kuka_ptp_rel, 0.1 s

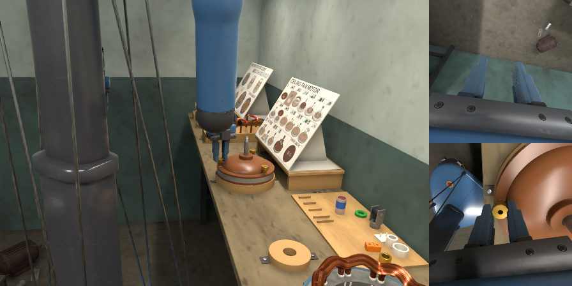R joints -27 6 89 0 -94 154, 448 -35 87, 0 0 -100, 80 -60 0, 24. L joints 44 -7 126 1 -103 -2, 348 458 217, 19 18 -97, -67 74 1, 40. Torso joints 845. Base. Camera -520 -591 515, 81 49 -32, 52 -85 2

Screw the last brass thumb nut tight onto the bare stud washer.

R: GRIP(33.5)
